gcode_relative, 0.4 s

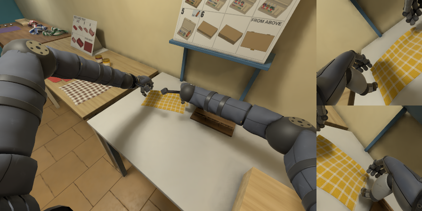R 719 34 70, 29 -1 -96, 95 9 29, 43, tips 15 18 124, 21 75 125, 4 76 125, -12 76 122, -28 78 109. L 724 241 72, 28 -4 -96, -92 27 -28, 42, tips 15 -18 124, 21 -76 126, 4 -75 125, -13 -76 122, -27 -78 109. Base. Head 15 44. Camera 130 21 564, 69 18 -70, 26 -97 0

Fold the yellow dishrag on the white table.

T1 G91 G1 X-15.8 Y2.0 Z-9.7 A0.7 B4.7 C3.1 S42.7
T2 G91 G1 X-14.2 Y2.4 Z-9.7 A0.3 B4.2 C3.7 S42.2
